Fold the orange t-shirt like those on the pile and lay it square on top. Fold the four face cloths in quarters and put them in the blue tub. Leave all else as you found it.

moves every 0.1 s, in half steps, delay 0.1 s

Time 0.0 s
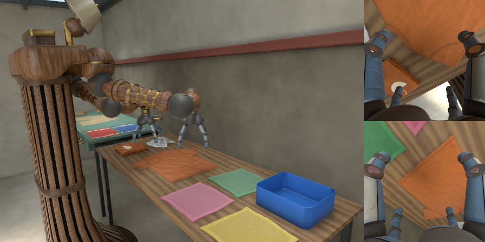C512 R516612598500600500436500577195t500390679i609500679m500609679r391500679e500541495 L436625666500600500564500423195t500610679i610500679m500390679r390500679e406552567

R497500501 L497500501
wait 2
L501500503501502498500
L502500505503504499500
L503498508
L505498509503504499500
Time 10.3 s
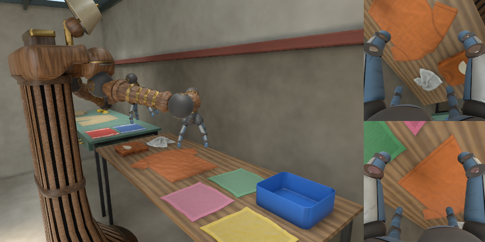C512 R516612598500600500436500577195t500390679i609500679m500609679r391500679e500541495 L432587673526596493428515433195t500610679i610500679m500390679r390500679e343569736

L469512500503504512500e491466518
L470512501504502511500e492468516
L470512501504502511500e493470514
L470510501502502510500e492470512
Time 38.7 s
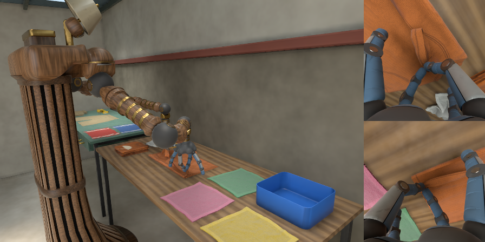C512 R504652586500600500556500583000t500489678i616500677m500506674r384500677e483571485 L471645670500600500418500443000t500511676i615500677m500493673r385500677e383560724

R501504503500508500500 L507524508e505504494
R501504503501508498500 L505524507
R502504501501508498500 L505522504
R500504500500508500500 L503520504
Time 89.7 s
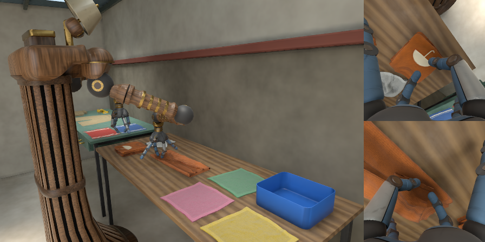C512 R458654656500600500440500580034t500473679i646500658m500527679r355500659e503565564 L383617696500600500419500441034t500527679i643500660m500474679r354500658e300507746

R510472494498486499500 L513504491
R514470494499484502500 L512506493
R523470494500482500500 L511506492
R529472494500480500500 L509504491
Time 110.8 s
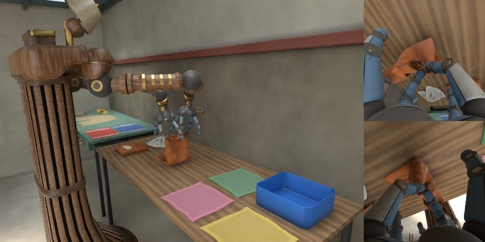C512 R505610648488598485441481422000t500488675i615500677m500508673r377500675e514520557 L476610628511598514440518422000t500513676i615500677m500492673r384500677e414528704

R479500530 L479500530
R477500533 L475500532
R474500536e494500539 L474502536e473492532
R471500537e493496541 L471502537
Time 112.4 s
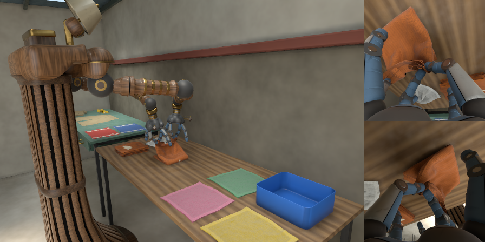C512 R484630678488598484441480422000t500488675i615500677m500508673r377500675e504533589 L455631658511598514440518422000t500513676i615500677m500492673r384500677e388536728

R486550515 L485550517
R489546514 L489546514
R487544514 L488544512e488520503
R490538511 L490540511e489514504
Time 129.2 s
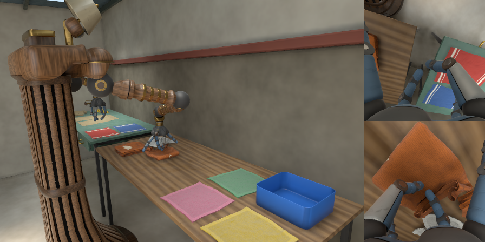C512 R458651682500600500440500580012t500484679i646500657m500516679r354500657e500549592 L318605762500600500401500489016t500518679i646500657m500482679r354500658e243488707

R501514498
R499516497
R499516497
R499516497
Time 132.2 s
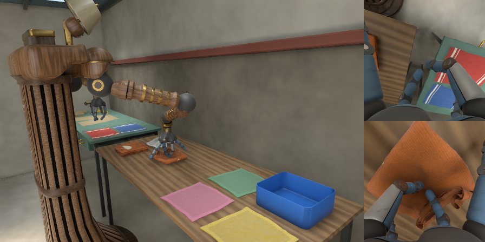C512 R474657661500600500440500580012t500484679i646500657m500516679r354500657e507550569 L318605762500600500401500489016t500518679i646500657m500482679r354500658e243488707

R510502485
hold
R503502495
hold
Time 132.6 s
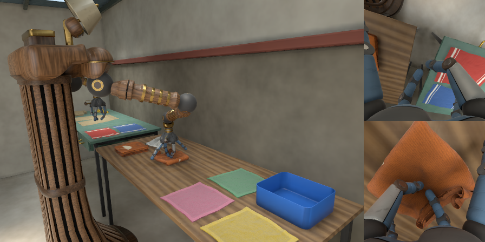C512 R476657658500600500440500580012t500484679i646500657m500516679r354500657e508550566 L318605762500600500401500489016t500518679i646500657m500482679r354500658e243488707

hold
hold
hold
Rm499499500
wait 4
R499502497510500507500t500496500m500503500e503504475
R498502499518500513500
R498502499t500493499m500507500
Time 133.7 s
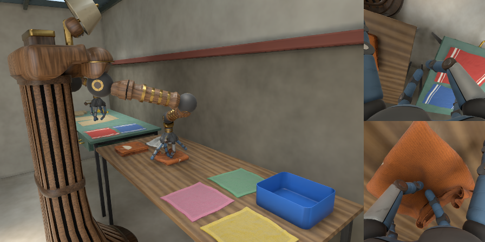C512 R476658658498600503440497580012t500483679i646500657m500515679r354500657e508550564 L318605762500600500401500489016t500518679i646500657m500482679r354500658e243488707

R496502503t500496500m500506501
R496502505498500499500t500492500m500510501
R496502505t500493501m500505501
R496502505t500491500m500508500
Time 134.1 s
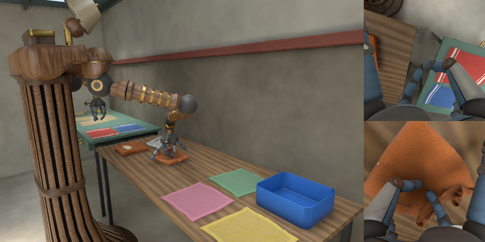C512 R475658659494600507441491580024t500478678i646500657m500521679r354500657e508552561 L318605762500600500401500489016t500518679i646500657m500482679r354500658e243488707

R496502503499500497500t500492501m500506500
R496500503t500491501m500508500
R495500502t500491501m500508500
R496502503t500491501
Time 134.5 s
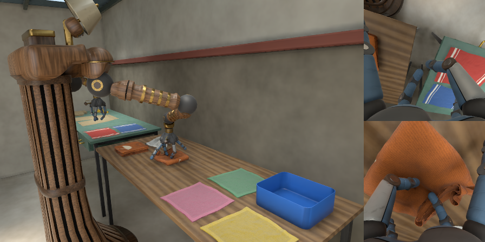C512 R474657660496600506441492580039t500470678i646500657m500529678r354500657e508551563 L318605762500600500401500489016t500518679i646500657m500482679r354500658e243488707

R496502503498500499500t500491501
R496502503
R496502505t500494500m500499500
R495502502t500499500m501500500
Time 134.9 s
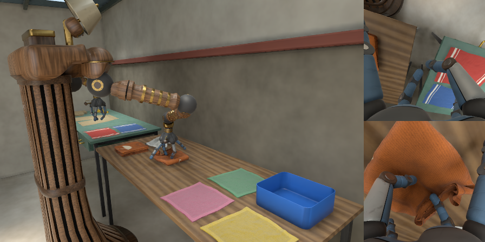C512 R473658661496600505441494580054t500461678i646500657m500534678r354500657e508552565 L318605762500600500401500489016t500518679i646500657m500482679r354500658e243488707

R495500502498500499500m500503500
R496502503t500501501m500506501
R496502505498500499500t500499501m500508501
R496502505t500498501
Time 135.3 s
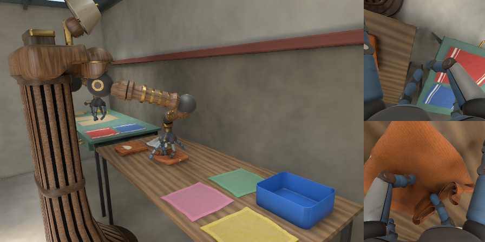C512 R472658662496600504440495580057t500459678i646500657m500536678r354500657e507552567 L318605762500600500401500489016t500518679i646500657m500482679r354500658e243488707

R496502505499500497500t500498500m500504500
R496502503t500495500m500505500
R496502503t500497500m500502500
R496502503500500500500t500494500m500506500
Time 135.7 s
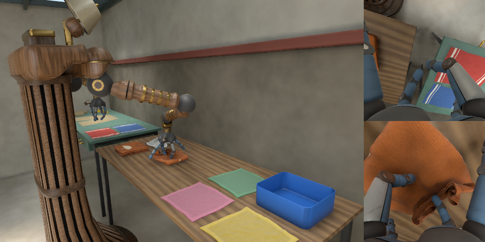C512 R472658664498600503440497580066t500456679i646500657m500542679r354500657e507552570 L318605762500600500401500489016t500518679i646500657m500482679r354500658e243488707

R496502503498500499500t500496500m500503500
R496502503t500492500m500506500
R494502504t500495500m500503500
R494502504500500500500t500492500m500506500
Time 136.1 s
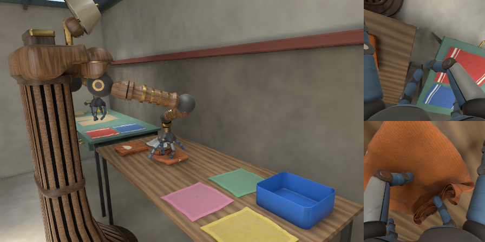C512 R471658665498600502441498580077t500451679i646500657m500547679r354500657e506552572 L318605762500600500401500489016t500518679i646500657m500482679r354500658e243488707

R496502503498500499500t500495500m500503500
R496502503t500492500m500507500
R496502503t500495500m500504500
R497502501t500492500m500507500
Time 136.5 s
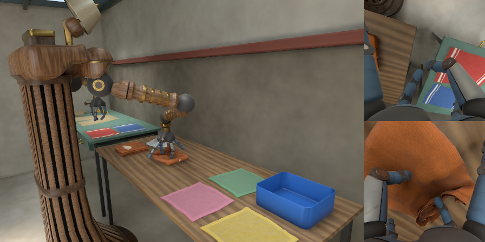C512 R470658666499600501440499580088t500444679i646500657m500552679r354500657e506552574 L318605762500600500401500489016t500518679i646500657m500482679r354500658e243488707

R497502501501500498500m500504500
R496502503499500497500t500492500m500508500
R496502503m500507500e497496514
R496502503t500493500m500510500e498494513
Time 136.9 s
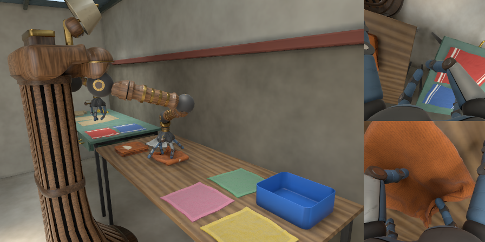C512 R469658667500600500440500580101t500437678i646500657m500558679r354500657e505552576 L318605762500600500401500489016t500518679i646500657m500482679r354500658e243488707

R496502503500500500500t500494500m500505500
R496502503t500493500m500504500
R496502503500500500500t500493500m500504500
R495502502t500494500m500504500
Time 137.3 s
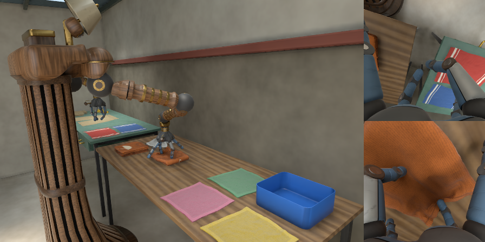C512 R469658668500600500441500580115t500431678i646500657m500565679r354500657e505551578 L318605762500600500401500489016t500518679i646500657m500482679r354500658e243488707

R495502502498500499500t500494500m500505500
R496502503t500495500m500504500
R496502503t500495500m500505500
R496502503t500496500m500505500
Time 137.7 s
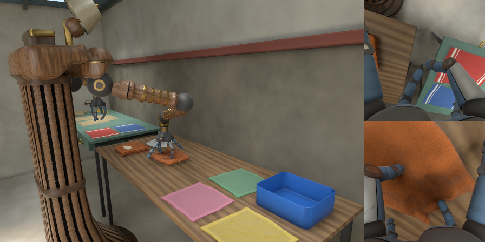C512 R468658669501600499441502580126t500424678i646500657m500570679r354500657e504551580 L318605762500600500401500489016t500518679i646500657m500482679r354500658e243488707

R496502503t500496500m500505500
R496502503500500500500t500495500m500505500
R496500503t500497500m500503500
R497500501
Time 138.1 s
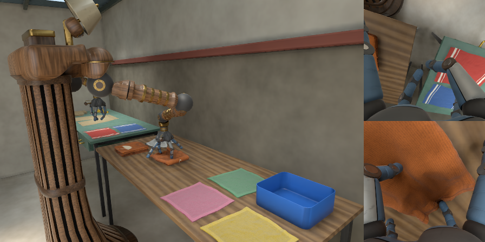C512 R467659670501600498441502580136t500420678i646500657m500575679r354500657e503552581 L318605762500600500401500489016t500518679i646500657m500482679r354500658e243488707

Rt500500501
R499502497t500501501
Rt500502501
Rt500503500
hold
Rt500503500m500498500
R498496499t500505500
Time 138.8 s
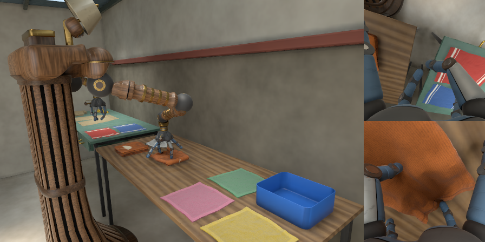C512 R467658670501600498441502580136t500421679i646500657m500577679r354500657e503552582 L318605762500600500401500489016t500518679i646500657m500482679r354500658e243488707

R497490501m500495500
R497486501t500504500
R497484501t500505500m500495500
R500484500m500496500
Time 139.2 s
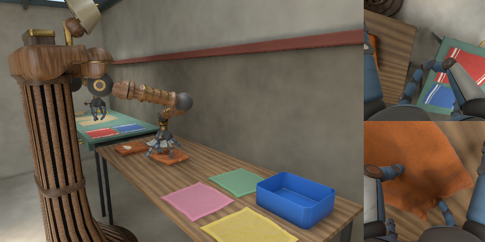C512 R466656671501600498441502580128t500425679i646500657m500573679r354500657e503551582 L318605762500600500401500489016t500518679i646500657m500482679r354500658e243488707

R500482500t500504500m500495500
R499482497t500505500m500495500
R500484496t500505500m500495500
R504484493t500505500m500495500
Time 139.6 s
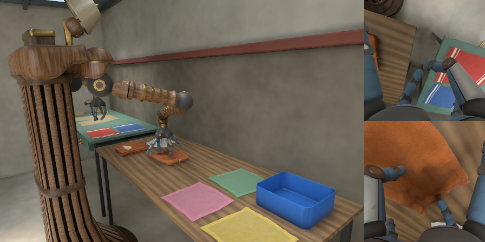C512 R466652671501600498441502580117t500431679i646500657m500567679r354500657e504549581 L318605762500600500401500489016t500518679i646500657m500482679r354500658e243488707

R507482490t500505500m500495500e508482493
R510480485t500505500m500495500
R512482479502500501500t500505500m500495500
R516482477t500505500m500495500
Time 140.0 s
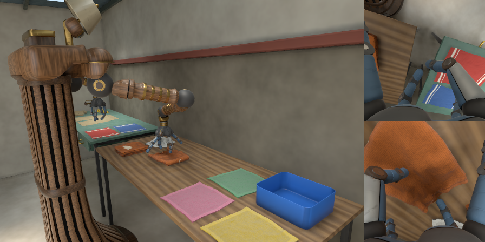C512 R468648669501600499441501580105t500437679i646500657m500562679r354500657e506546580 L318605762500600500401500489016t500518679i646500657m500482679r354500658e243488707

R517484475t500504499i499500501m500495499r501500501
R518488473t500510498i495500505m500485497r505500504
R518492473502500501500t500504500i501500500m500496500r500500499
R518496473t500504501i501500499m500497501r499500499
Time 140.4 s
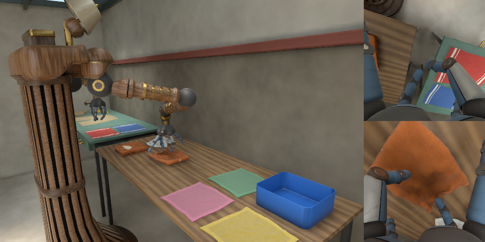C512 R471645664500600500441501580087t500445678i644500659m500552678r357500660e508544573 L318605762500600500401500489016t500518679i646500657m500482679r354500658e243488707

R517500475503500504500t500501500m500498500r498500498
R518502473503500504500t500509498i498500502m500486497r503500503e508494466
R518502471503500504500t500504500i502500498m500496500r499500500
R518500471504500502500t500503501m500499501
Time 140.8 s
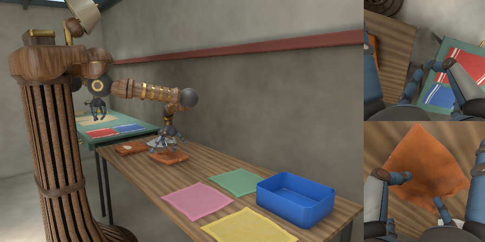C512 R475645659498600502441498580075t500451677i642500661m500545677r356500659e510543565 L318605762500600500401500489016t500518679i646500657m500482679r354500658e243488707

R519502469505500503500t500502501m500500502
R521502470t500504501
R521502470503500504500t500505500m500496500
R518500471503500504500t500505500m500496500 L499500497
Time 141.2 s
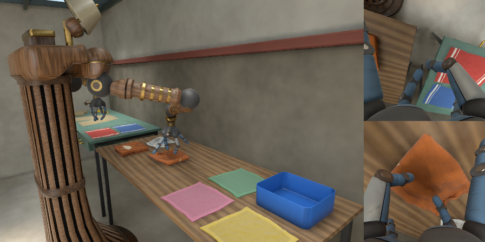C512 R480645653497600505440494580071t500454679i642500661m500545679r354500657e511543556 L318605762500600500401500489016t500518679i646500657m500482679r354500658e243488707

R518500473504500502500t500504498m500494498r502500501
R518502473504500502500t500510497i499500500m500485495r505500505e502496463
R518502473504500502500t500504500i504500497m500497500r500500499e501496465
R516502477504500502500m500499502r498500499e501498467
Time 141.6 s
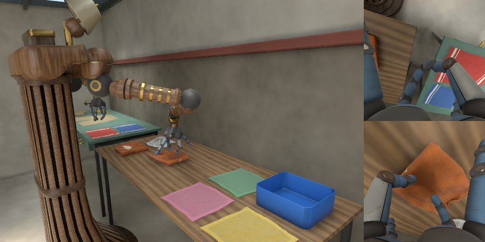C512 R484645647495600507441491580053t500462677i640500663m500535676r356500659e512543547 L318605762500600500401500489016t500518679i646500657m500482679r354500658e243488707

R513502478503500504500t500500502m500501503e500500469
R512502479503500504500t500503501m500498501e499500470
R513502482504502502500m500495500
R510504485t500505500m500495500
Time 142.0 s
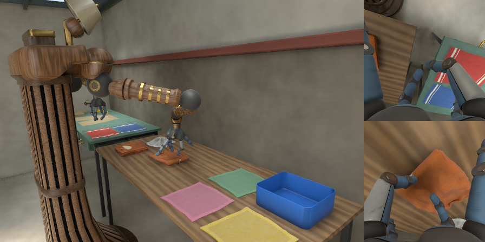C512 R487645643492599510441488580052t500464679i644500659m500535679r354500657e512543540 L318604762500600500401500489016t500518679i646500657m500482679r354500658e243488707

R508508484t500503500m500498500
R507512486t500507498i499500500m500492497r503500502
R508516488t500502500i501500499m500499500r501500500
R507518490t500504498i501500499m500493497r501500501
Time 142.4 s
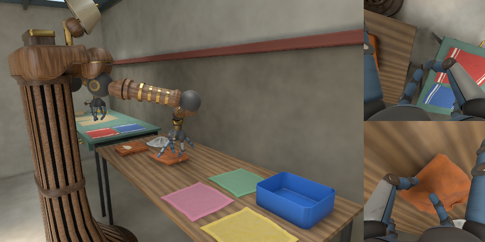C512 R489647640492599510441487580040t500470678i643500661m500529678r356500659e511544536 L318605762500600500401500489016t500518679i646500657m500482679r354500658e243488707

R504518491t500509496i499500500m500487494r505500504
R502514492t500499501i505500496m500502501r498500499
R501512494
R502508496i503500497
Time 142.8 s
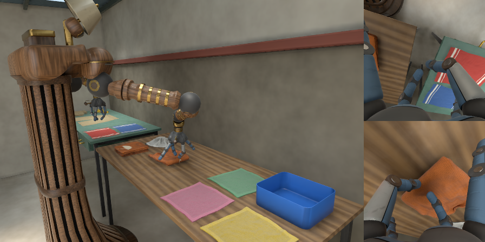C512 R490650639492599510441487580031t500474677i641500662m500524676r356500659e511545535 L318605762500600500401500489016t500518679i646500657m500482679r354500658e243488707

Ri505500496
R499500497i504500496
R499500497i503500497
Ri505500496
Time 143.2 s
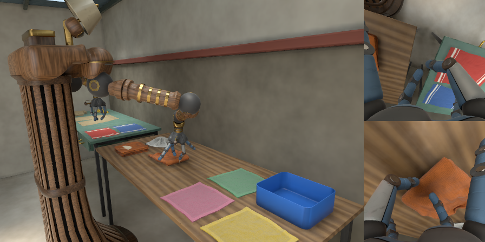C512 R490651639492599510441487580041t500469679i643500661m500530678r354500658e511546535 L318605762500600500401500489016t500518679i646500657m500482679r354500658e243488707

R499504497
R499508497i505500496
R499512497i503500497
R499516497i501500499
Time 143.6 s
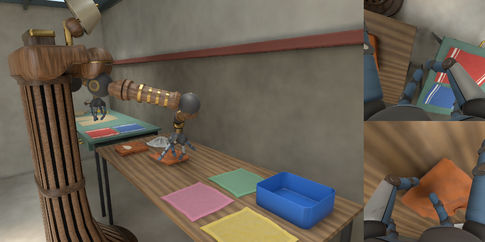C512 R490652639492599510441487580041t500469679i645500658m500530678r354500658e511546535 L318605762500600500401500489016t500518679i646500657m500482679r354500658e243488707

R498516499
R500516500
R499518497
R499518497e500502509
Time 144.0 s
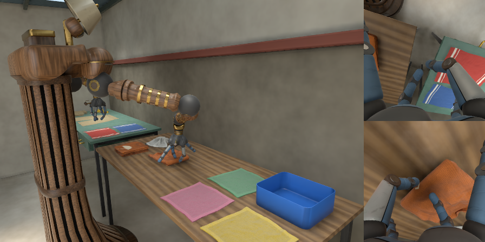C512 R490655639492599510441487580041t500469679i646500658m500530678r354500658e510548535 L318605762500600500401500489016t500518679i646500657m500482679r354500658e243488707

R499516497e500502509
R499514497498500499500
R499514497
R499510497
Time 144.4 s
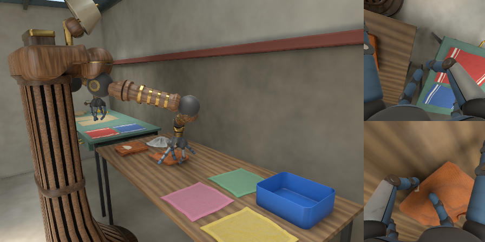C512 R490658638493599509441488580041t500469679i646500658m500530678r354500658e510549536 L318605762500600500401500489016t500518679i646500657m500482679r354500658e243488707

R499506497
hold
hold
R497504501502498501500t500501500m500499500
R496504503t500506498i497500503m500492497r502500502
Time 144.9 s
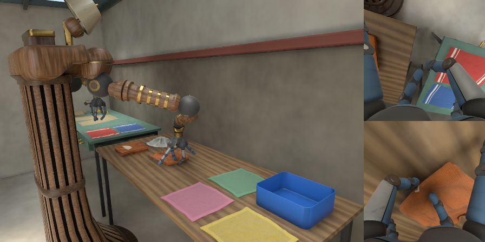C512 R490659638493599509441488580041t500470679i646500658m500530678r354500658e510550537 L318605762500600500401500489016t500518679i646500657m500482679r354500658e243488707

R496506503504500502500t500512494i494500505m500483492r506500505
R496504503t500512494i493500506m500482491r510500508
R497502501504500502500t500513493i492500506m500480489r509500507
R496500503504500502500t500510495i492500506m500485492r508500506
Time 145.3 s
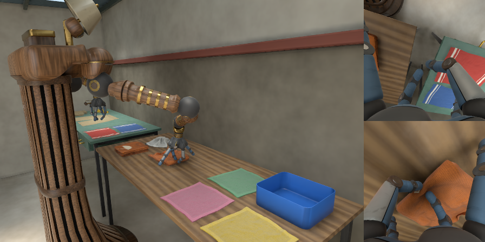C512 R489660639492599511441486580013t500482673i640500663m500515671r361500664e510551536 L318605762500600500401500489016t500518679i646500657m500482679r354500658e243488707

R496500503504500502500i492500506r508500506
R496500503503500504500t500505499i492500505m500494498r508500505
R496502500505500504500t500505498i492500505m500494497r508500505
R496502500505500503500t500508497i492500505m500492497r507500504
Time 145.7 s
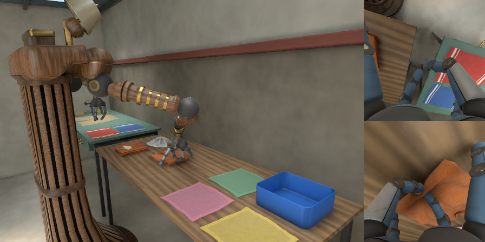C512 R489659640489599513441483579001t500487672i630500670m500507668r371500670e509552535 L318605762500600500401500489016t500518679i646500657m500482679r354500658e243488707

R495502502505500503500t500511496i492500505m500489496r507500504
R496500503506500505500t500512496i492500504m500488496r506500503
R497502501506500505500t500514494i495500502m500486494r505500503
R499502502505500503500t500516493i497500501m500484492r504500502
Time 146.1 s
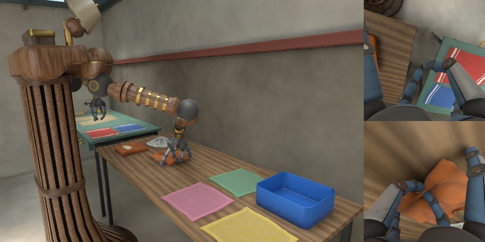C512 R488659641486598518442478578000t500487675i621500675m500506671r378500675e508554533 L318605762500600500401500489016t500518679i646500657m500482679r354500658e243488707

Rt500515493i496500502m500486493r504500502
Rt500512494i496500502m500489494r502500501
Rt500513492m500486492r502500500
R498502499t500516490m500481488r501500500
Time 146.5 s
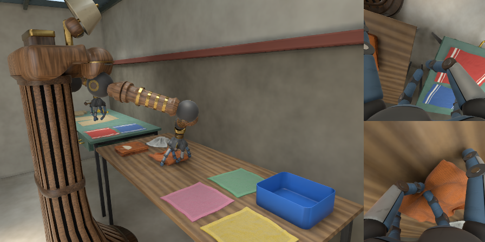C512 R488659642486597519442476578000t500488677i617500677m500508674r382500676e508555531 L318605762500600500401500489016t500518679i646500657m500482679r354500658e243488707

Rm500480487r502500500
Rt500517489
Rm500480486
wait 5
R498494499
R498486499
R498480499
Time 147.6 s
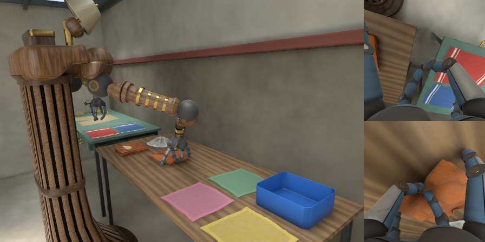C512 R487658642486597519442476578000t500489677i616500677m500507674r384500677e508554531 L318605762500600500401500489016t500518679i646500657m500482679r354500658e243488707

R498474499
R497470501
R496468503
R496466503e507476504
